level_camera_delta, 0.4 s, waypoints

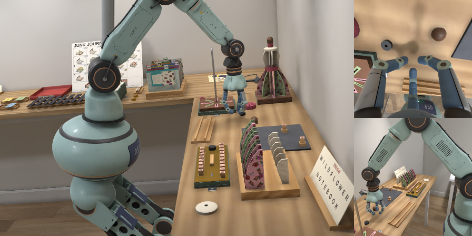R 178 559 1709, -1 100 0, -46 -1 -89, 25, tips 0 -20 146, 18 10 146, -18 10 147. Base. Camera 604, -4 31 95, 99 11 0

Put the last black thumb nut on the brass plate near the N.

R524505561501488499501t500501500i500500500m500500500 B500500500
